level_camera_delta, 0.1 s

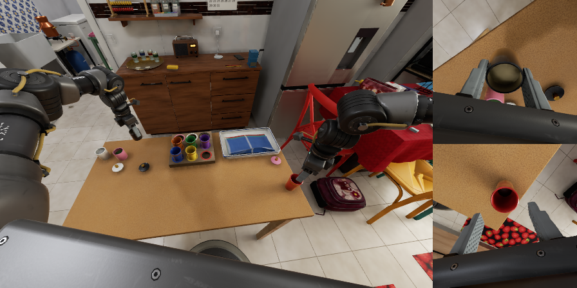R 336 494 282, 0 100 0, 62 0 79, 66. L -428 535 542, 0 100 0, 78 0 -62, 48. Base. Camera 632, 0 76 65, 100 0 0

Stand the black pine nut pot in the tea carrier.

R500500500 L503467501500500500494 B500500500
